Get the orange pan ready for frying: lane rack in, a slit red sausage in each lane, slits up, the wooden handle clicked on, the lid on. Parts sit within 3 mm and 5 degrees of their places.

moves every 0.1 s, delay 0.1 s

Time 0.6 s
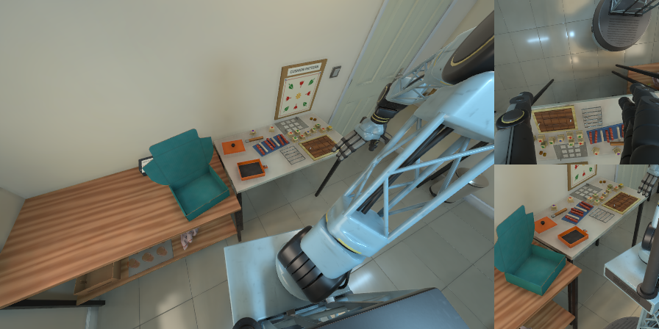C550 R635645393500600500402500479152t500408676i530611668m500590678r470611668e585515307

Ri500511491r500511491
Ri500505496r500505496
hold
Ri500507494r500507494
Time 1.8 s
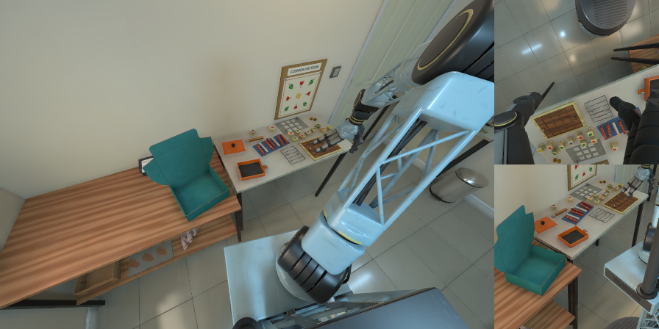C550 R620660411497600499401497513122t500425676i530625657m500570678r470625657e586523324

R473527532501522502500t500507500m500489500
R473526531501522502500t500508500m500488500
R473527532502522502500t500508500m500488500
R473527532502522501500t500508500m500489500
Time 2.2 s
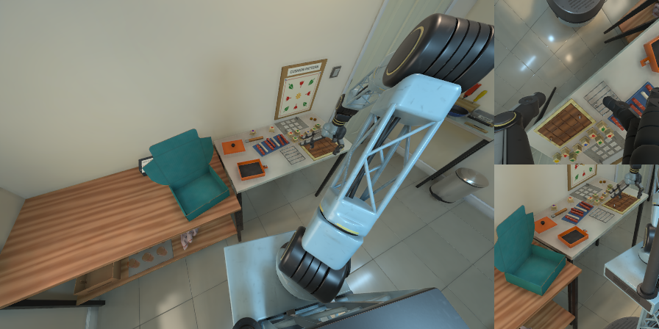C550 R608672424495600502411494545100t500433676i530625657m500556678r470625657e584530338

R472526531502521501500t500508500m500489500
R472526531502521501500t500509499m500489500
R473526532502522502500t500509499m500488500
R473527532502522502500t500510500m500488500
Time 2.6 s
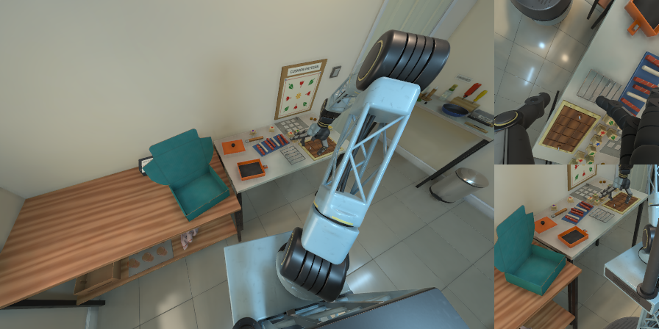C550 R596683438494600505430492571077t500442676i530625657m500543678r470625657e578538351

R473527531502522501500t500509500m500488500
R472526531502521500500t500510500m500488500
R473527531502517500500t500511500m500488500
R474529531502512500500t500512500m500488500
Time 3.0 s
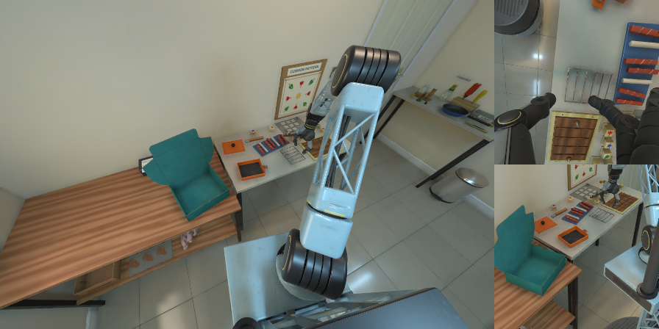C550 R585695452495599509455490589052t500453676i530625657m500528678r470625657e570547364

R477531527502506500500t500512500m500494500
R480532523t500512500m500495500
R487528515501500500500t500512500m500496500
R494520508t500512500
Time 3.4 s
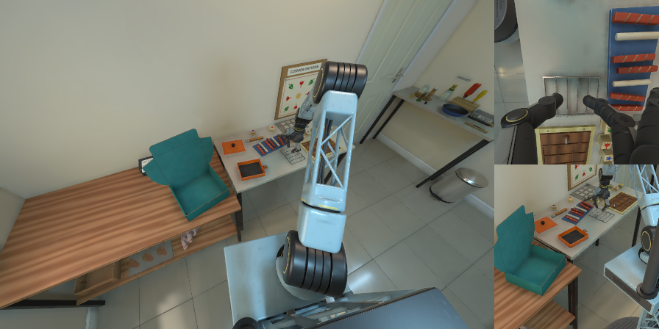C550 R577708462496599510460489591031t500466676i530625657m500520678r470625657e565558373

R498511502t500512500
Rt500502499m500495498
Rt500508497i500497502m500484494r500497502
Rt500502500i500500499m500501500r500500499
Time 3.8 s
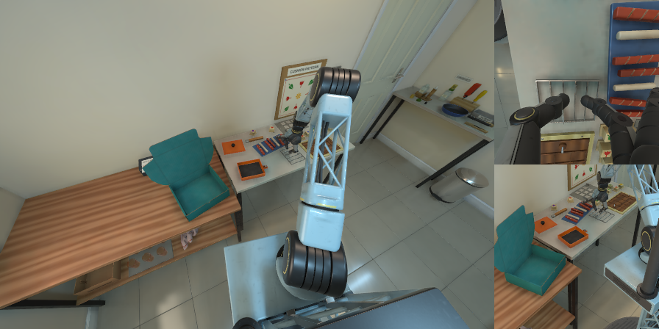C550 R576711463495599511460489591015t500475675i530624658m500513676r470624658e565560375

Rt500503501i500501499m500505502r500501499
Rt500502501
Rt500502499i500500501m500496499r500500501
Rt500508497i500493506m500484494r500493506
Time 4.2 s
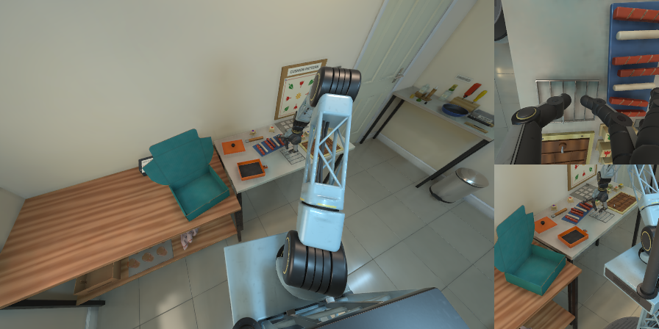C550 R576711463495599511460488591014t500479675i530625657m500516678r470625657e565560375

Rt500500501i500499500m500499500r500499500
Rt500499501i500503497m500507502r500503497
Rt500498502i500506494r500506494
R500505501i500503497r500503497
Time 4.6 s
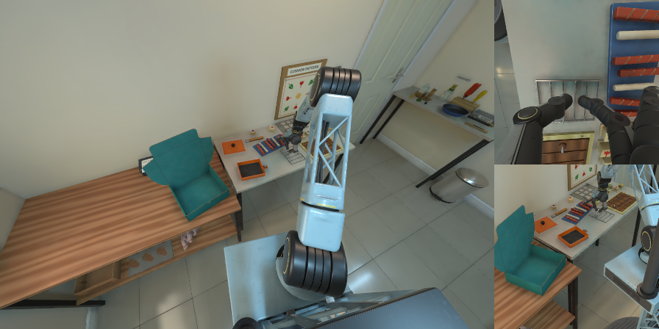C550 R576711463495599511460488591013t500480675i530620661m500516677r470620661e565560375

R502512503i500503497r500503497
R502519504i500503497r500503497
R502523504500499500500i500503497r500503497
R501521502
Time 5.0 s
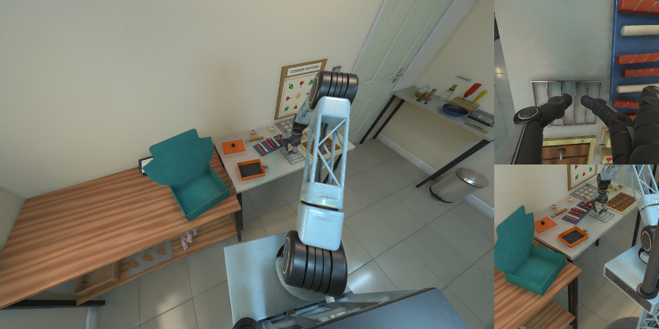C550 R577718464495599510459489591015t500480676i530618663m500518678r470618663e566566378

R501515501i500503497r500503497
R500508500i500505496r500505496
hold
R500500500i500505496r500505496
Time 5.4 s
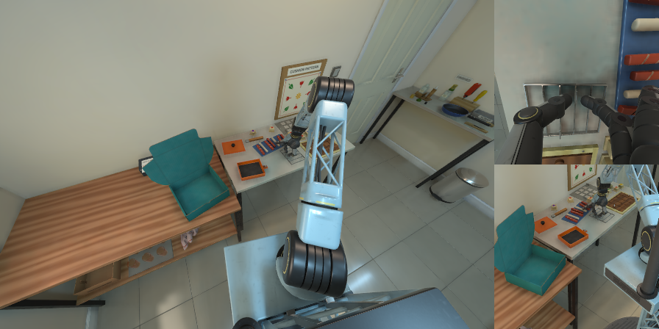C550 R577723464495599510459489591015t500480676i530619662m500518678r470619662e567569379

Ri500505496r500505496
Ri500504496r500504496
hold
Ri500504496r500504496
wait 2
R500501500t500503500i500504497m500499501r500504497
R500502500500500501500t500505500m500496501
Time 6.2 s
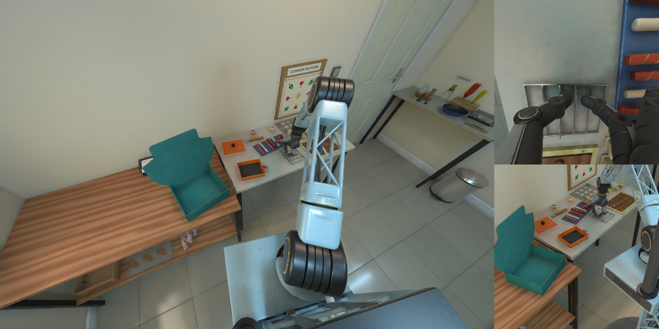C550 R577723464495599511459488591014t500480676i530621660m500518678r470621660e567569379

Rt500505500m500495500
R500501499t500505500m500494500
Rt500505500m500494500
R500500500t500505500m500494500
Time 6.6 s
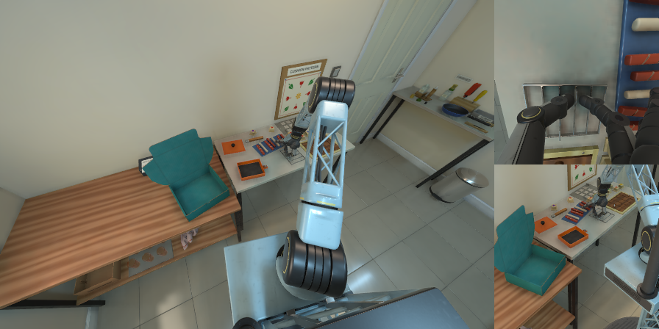C550 R577723464494599510459488590004t500485676i530624657m500513678r470624657e567570380

Rt500501499m500498499
Rt500508496i500497503m500487493r500497503
Rt500516492i500493506m500475486r500493506
R500498500t500522489i500493506m500468481r500493506
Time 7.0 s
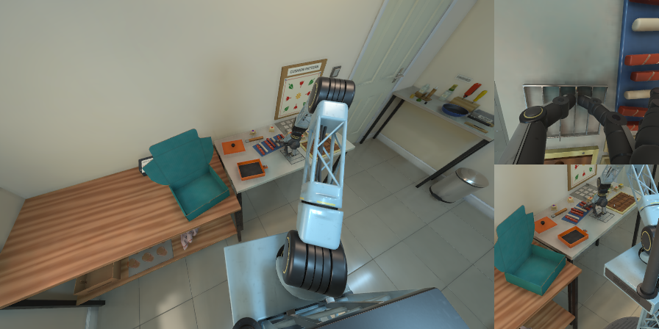C550 R577723464494599510459488590000t500488675i530623658m500509677r470623658e568570380

R500491499t500521489i500492506m500469482r500492506
R498482498i500492506r500492506
R493470495501499500500i500492506r500492506
R485462490501495500500i500492505r500492505
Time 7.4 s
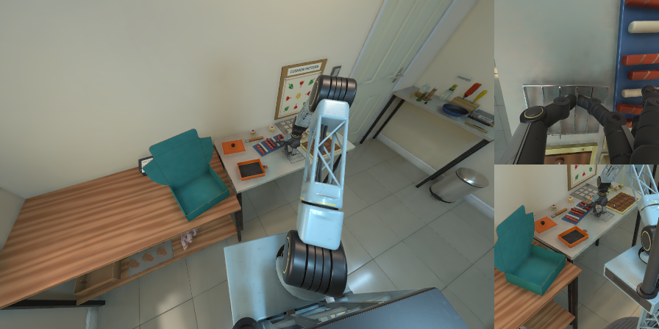C550 R576718464494599511459488590000t500489675i530614666m500509677r470613666e567564377

R473466482500486500500i500492505r500492505
R463476475500476500500i500493504r500493504
R457488472500470501500i500492504r500492504
R455495470500468501500
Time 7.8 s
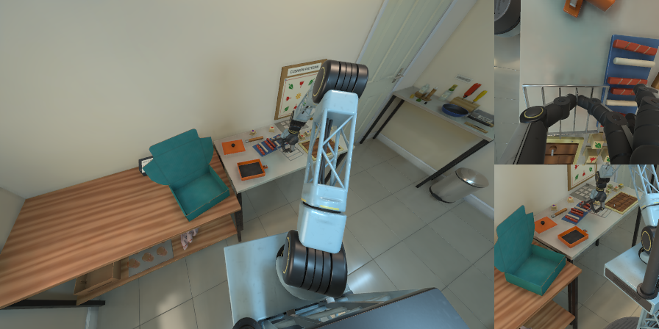C550 R564706456492599510438487577000t500489675i530604672m500509677r470604672e565552369

R454499469500467502500i500494503r500494503
R453499470500467502500i500494503r500494503
R454498470500468502500
R454499470500468502500
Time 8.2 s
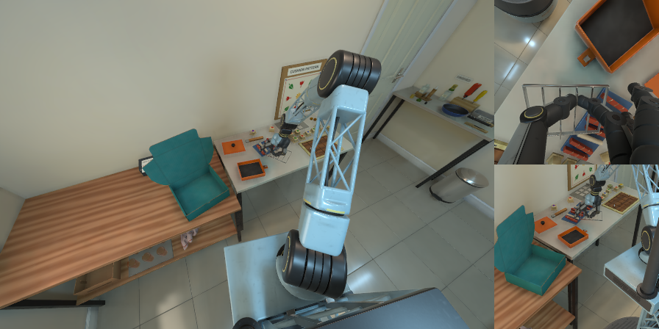C550 R544705443486599506409485539000t500489675i530597676m500509677r470597676e566548365

R453499470500468502500
R454499470499468502500
R454499470499472502500
R454500471499478501500
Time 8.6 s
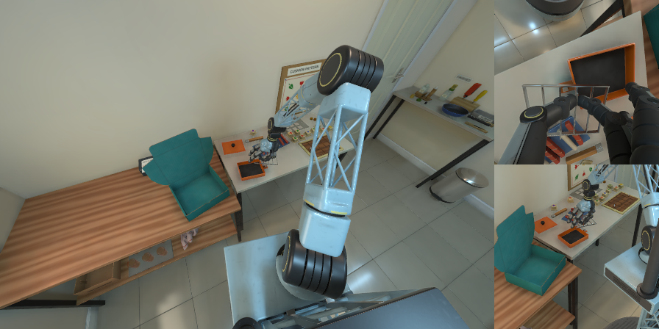C550 R524705430483598498402483493000t500489675i530595676m500509677r470595676e564547365

R458502473500487501500
R463504475
R475506483
R487507491
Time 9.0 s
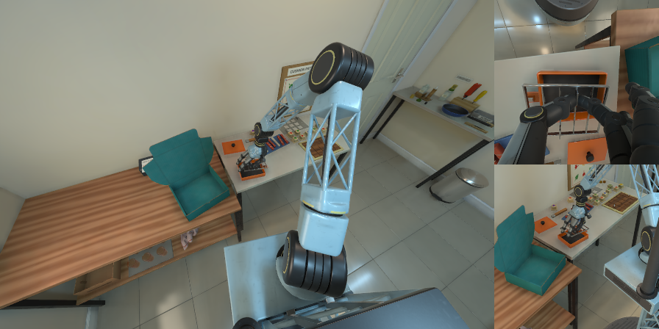C550 R507706419483598495404482477000t500489675i530595676m500509677r470595676e556545365

R496505497
R499501499
hold
hold
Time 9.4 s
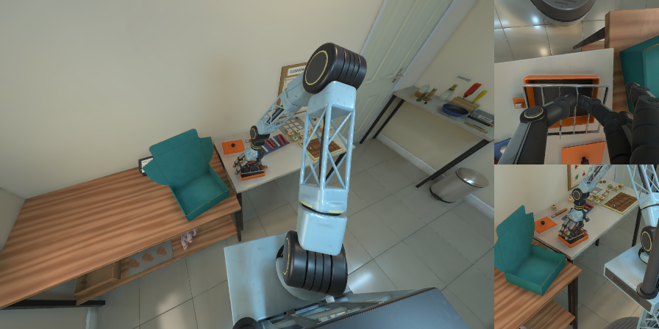C550 R505708417482598495404482478000t500489675i530595676m500509677r470595676e556546366

hold
hold
hold
R502507499500499499500
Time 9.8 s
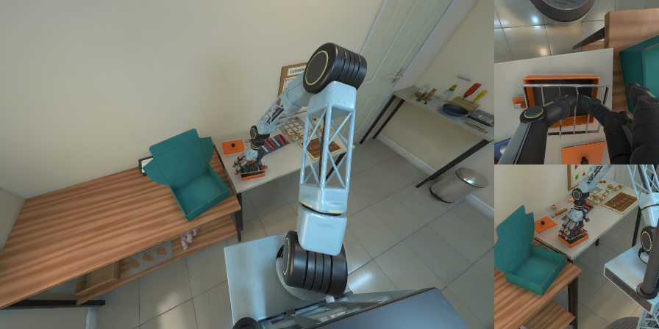C550 R505708417482598495404481478000t500489675i530595676m500509677r470595676e556546366

R503513499500499498500
R502513500
R501509501
R502507502501500500500
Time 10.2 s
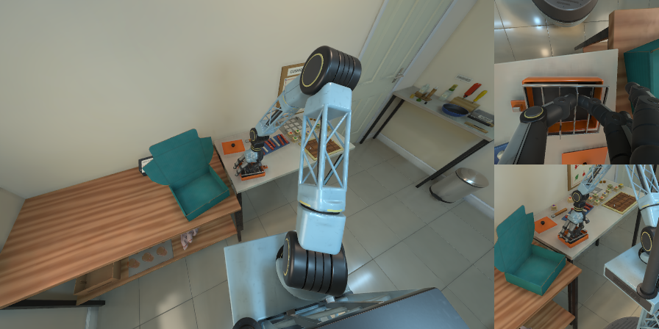C550 R506712417484599494404483477000t500489675i530595676m500509677r470595676e554549368

R502506503
R501507502502500499500
R500508500504500498500
R499511498505500497500
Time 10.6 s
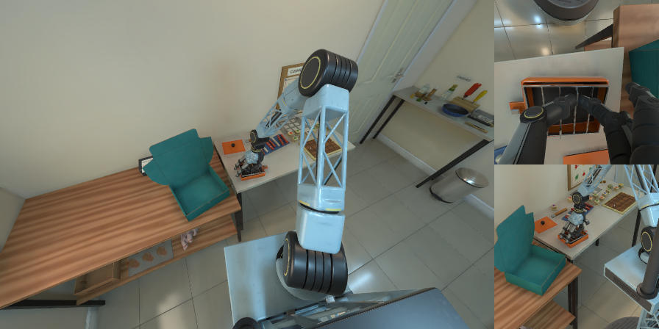C550 R506716418485599496404484477000t500489675i530595676m500509677r470595676e552550369

R499512498505500497500
R499512498503500498500
R499511498502500499500
R501508499501500499500
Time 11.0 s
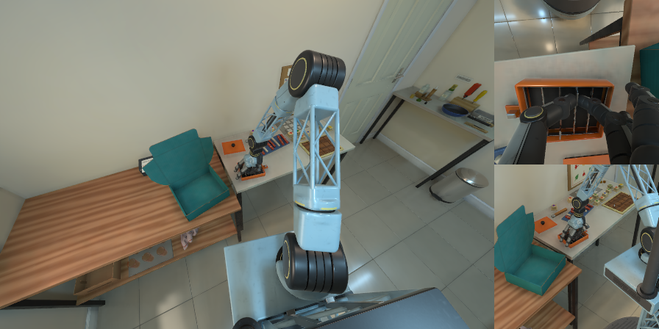C550 R506721418488599502404489476000t500489675i530595676m500509677r470595676e545551371

R500504500
R500501500
hold
hold
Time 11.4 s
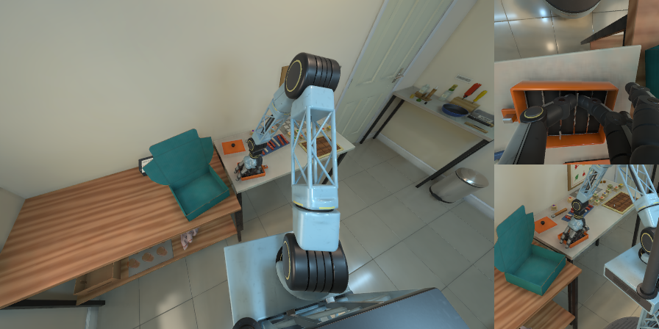C550 R506723417489599502404489476000t500489675i530595676m500509677r470595676e544552371

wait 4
R500500500t500510495m500483492
R500501500t500501500m500499500
Rt500499500m500501500
R500500500
R500492500t500499499m500500499
R501481502t500499500
R505471512500501500500t500495500i500502499m500504500r500502499
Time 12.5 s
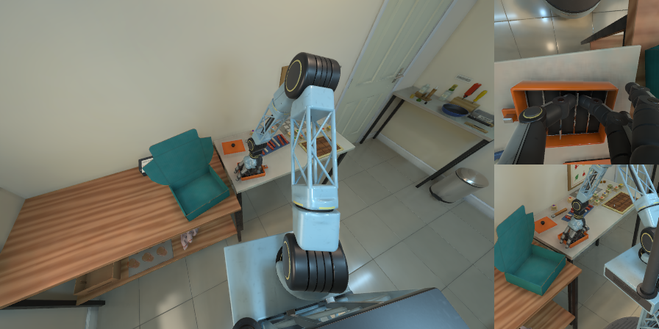C550 R506720417489599502404489476001t500487675i530595676m500511678r470595676e545549369

R508468522500505500500t500491500i500515492m500509500r500515492e508486488
R511475532499515499500t500488501i500520488m500512501r500520488
R512485537499525498500t500487501i500520487m500513501r500520487
R512495539499530498500t500487501i500516489m500512501r500516489
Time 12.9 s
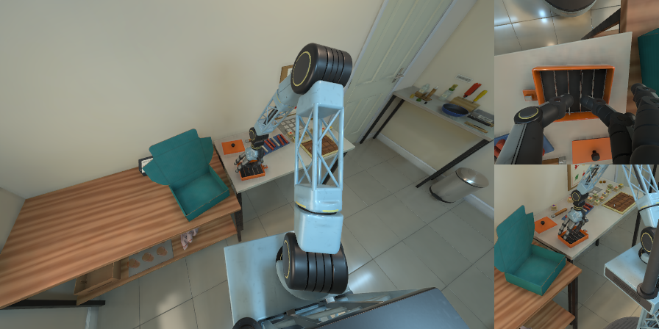C550 R510709428490599503401490491019t500478675i530610668m500520678r470610668e545546367

R513499539499531498500t500487500i500511492m500512500r500511492
R514500538499530498500t500487500i500506495m500512500r500506495
R513500538498530498500t500487500i500503498m500512500r500503498
R513500538498531498500t500487500m500512500
